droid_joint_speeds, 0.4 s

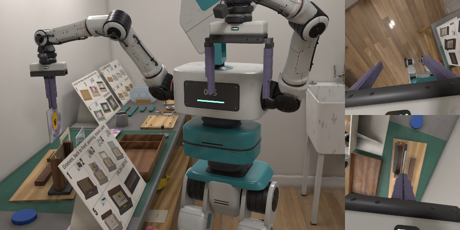R joints 145 9 102 86 35 80 70, 284 -601 322, 3 1 -100, 46 -89 0, 2. L joints 150 17 -134 58 -34 108 -153, 466 204 479, 0 0 -100, 0 -100 0, 128. Torso joints 350. Base. Camera 1379 509 704, -85 -45 -28, -46 89 -4

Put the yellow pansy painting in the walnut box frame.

[-0.04, -0.11, 0.12, 0.19, 0.07, -0.14, 0.06, 1.00, 0.00, 0.00, 0.00, 0.00, 0.00, 0.00, 0.00, 0.00, 0.000, 0.000, 0.000, 0.000]
